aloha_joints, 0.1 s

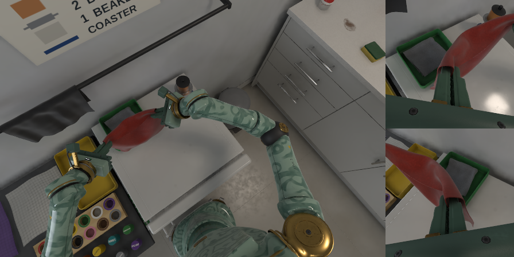R joints 69 37 -49 97 91 -78 24, 609 -121 1107, 52 55 -66, 72 -69 0, 2. L joints 68 30 -47 97 86 -81 28, 606 73 1111, 52 -56 -64, -73 -68 1, 2. Torso joints 354. Base. Camera 307 -72 1795, 25 -18 -95, -58 -82 0
[1.192, 0.518, -0.827, 1.690, 1.498, -1.415, 0.489, 0.02, 1.205, 0.644, -0.847, 1.696, 1.583, -1.367, 0.415, 0.02, 0.354, 0.000, 0.000, 0.000]

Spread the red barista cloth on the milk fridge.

[1.149, 0.514, -0.850, 1.663, 1.493, -1.396, 0.431, 0.04, 1.153, 0.644, -0.862, 1.677, 1.576, -1.341, 0.352, 0.00, 0.354, 0.000, 0.000, 0.000]
